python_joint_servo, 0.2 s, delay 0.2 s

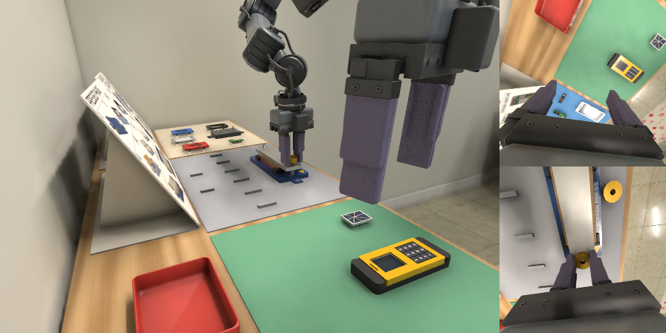R joints 27 26 -71 90 -68 -53 51, 296 -93 55, 0 0 -100, -99 13 0, 27. L joints 21 1 13 83 -5 -101 93, 549 327 216, 5 -3 -100, -98 -18 -4, 94. Torso joints 636. Base. Camera 776 464 311, -50 -79 -35, -83 55 -5
right.servo_j([0.471, 0.452, -1.246, 1.578, -1.193, -0.933, 0.896])
right.gripper.move(0.027)
left.servo_j([0.362, 0.020, 0.224, 1.450, -0.088, -1.771, 1.615])
left.gripper.move(0.094)
torso.move(0.636)
base.move(0.000, 0.000, 0.000)

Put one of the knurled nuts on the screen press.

right.servo_j([0.296, 0.403, -0.993, 1.566, -1.227, -1.075, 1.561])
right.gripper.move(0.000)
